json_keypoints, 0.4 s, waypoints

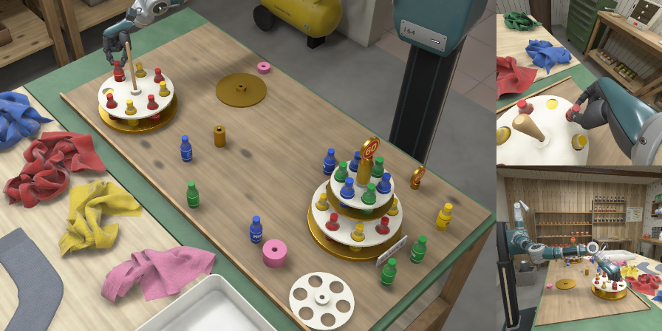R 602 -675 129, 32 12 -94, 35 -94 0, 5, tips 15 32 124, 16 60 125, 6 44 66, -10 42 58, -22 41 53. Base. Camera 1455 471 1193, -53 -42 -74, -62 79 0
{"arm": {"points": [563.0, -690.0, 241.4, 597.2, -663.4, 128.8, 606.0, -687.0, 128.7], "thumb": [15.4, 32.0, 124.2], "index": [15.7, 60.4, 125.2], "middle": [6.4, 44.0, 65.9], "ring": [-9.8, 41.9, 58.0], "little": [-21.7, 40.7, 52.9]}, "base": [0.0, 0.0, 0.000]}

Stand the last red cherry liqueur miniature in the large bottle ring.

{"arm": {"points": [563.3, -689.7, 231.0, 598.4, -665.5, 118.4, 605.4, -684.3, 118.3], "thumb": [15.3, 37.9, 123.0], "index": [16.5, 54.3, 123.3], "middle": [6.3, 43.9, 65.7], "ring": [-9.9, 41.2, 58.6], "little": [-21.3, 40.1, 53.5]}}
